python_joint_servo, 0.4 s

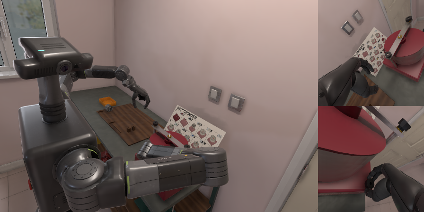R joints 94 26 -121 123 47 -88 133, 387 -112 121, 0 0 -100, 90 -44 0, 26, tips 15 27 124, 24 68 125, 5 68 125, -10 43 56, -22 42 51. L joints 122 66 -110 111 95 -58 17, 462 259 347, 0 0 -100, -88 48 0, 41, tips 15 -19 124, 24 -75 126, 7 -75 125, -10 -40 66, -22 -39 60. Torso joints 382. Base. Camera -61 -550 812, 58 70 -43, 79 -60 8
right.servo_j([1.643, 0.451, -2.110, 2.154, 0.821, -1.532, 2.326])
right.gripper.move(0.026)
right.move_thumb(0.015, 0.027, 0.124)
right.move_index(0.024, 0.068, 0.125)
right.move_middle(0.005, 0.068, 0.125)
right.move_ring(-0.010, 0.043, 0.056)
right.move_little(-0.022, 0.042, 0.051)
left.servo_j([2.126, 1.144, -1.924, 1.934, 1.650, -1.016, 0.303])
left.gripper.move(0.041)
left.move_thumb(0.015, -0.019, 0.124)
left.move_index(0.024, -0.075, 0.126)
left.move_middle(0.007, -0.075, 0.125)
left.move_ring(-0.010, -0.040, 0.066)
left.move_little(-0.022, -0.039, 0.060)
torso.move(0.382)
base.move(0.000, 0.000, 0.000)

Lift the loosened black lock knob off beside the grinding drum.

right.servo_j([1.641, 0.452, -2.109, 2.154, 0.820, -1.532, 2.328])
right.gripper.move(0.044)
right.move_thumb(0.015, 0.017, 0.124)
right.move_index(0.024, 0.077, 0.125)
right.move_middle(0.005, 0.077, 0.125)
right.move_ring(-0.010, 0.042, 0.059)
right.move_little(-0.021, 0.040, 0.054)
left.move_index(0.024, -0.074, 0.126)
left.move_ring(-0.010, -0.040, 0.067)
left.move_little(-0.021, -0.040, 0.060)
